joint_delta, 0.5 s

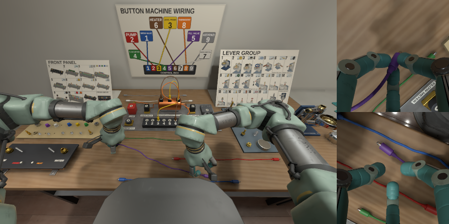R joints 81 23 -89 133 -143 139 159, 309 -129 62, -5 -29 -96, 17 94 -29, 24, tips 0 -20 146, 18 10 147, -17 10 147. L joints 94 44 -103 128 -140 119 121, 401 251 65, 6 29 -96, 21 93 29, 9, tips 0 15 145, 10 -6 145, -10 -5 144. Torso joints 306. Base. Head 0 42. Camera 109 1 547, 73 0 -68, 0 -100 0

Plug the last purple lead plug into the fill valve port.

R454534465519448477531501t500499501i500500500m500500500 L501500500500501501500491t500492496i488507493m513504493 B500500500
